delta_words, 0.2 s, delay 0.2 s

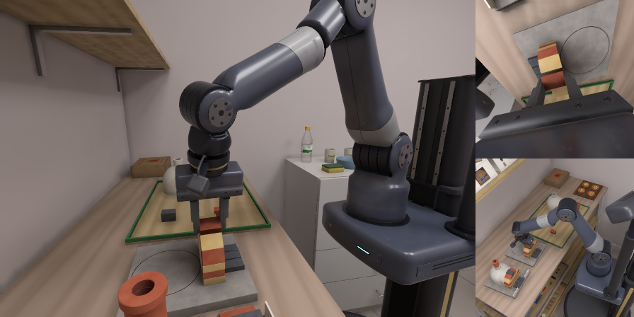R -57 218 400, -6 98 21, -97 0 -24, 39. Base. Camera 335, 0 22 98, 100 1 0

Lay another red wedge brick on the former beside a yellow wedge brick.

R down 7 close 6 B500500500
